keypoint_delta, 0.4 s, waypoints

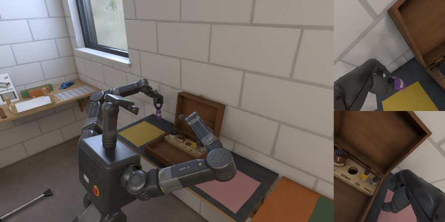R 183 713 986, 1 100 1, 72 -1 70, 41, tips 15 8 125, 15 85 125, 6 43 73, -10 41 65, -22 39 58. L -80 670 1365, 0 100 0, -72 0 -70, 5, tips 15 -32 124, 17 -60 126, 7 -45 63, -10 -42 56, -22 -42 51. Base. Camera 861, -1 46 89, 100 3 0

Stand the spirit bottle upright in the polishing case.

R497496437496500495502500501t500499500i500502500m500500501r500499501l500500500 L548478412504500502497500495t502482494i502517493m500500500r499499500l500500500
